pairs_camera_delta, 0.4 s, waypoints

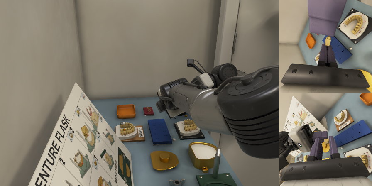R 151 6 842, -90 43 -12, 0 26 97, 21. L 101 45 825, -1 25 97, 44 87 -22, 1. Base. Camera 501, -1 -92 -39

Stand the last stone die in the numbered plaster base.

R: position x=-5 y=+4 z=+2 rotation rx=-0.9 ry=-3.2 rz=+1.0 | L: position x=+0 y=+0 z=+0 grip=-1
